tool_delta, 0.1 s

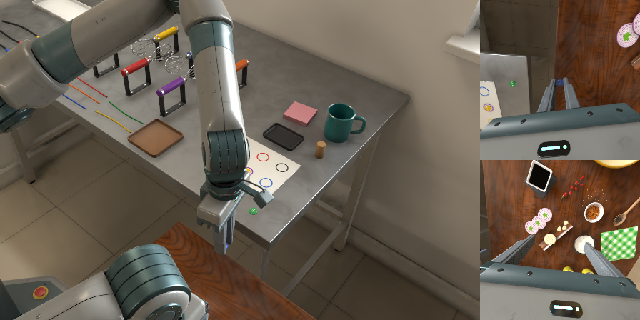R -79 683 252, 0 100 0, -58 0 -81, 128. L -5 797 582, 0 100 -1, -44 -1 -90, 19. Camera 1644, 3 69 72, 100 -4 0

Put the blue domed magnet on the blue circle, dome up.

R500500500500500500500 L498439489501500491481
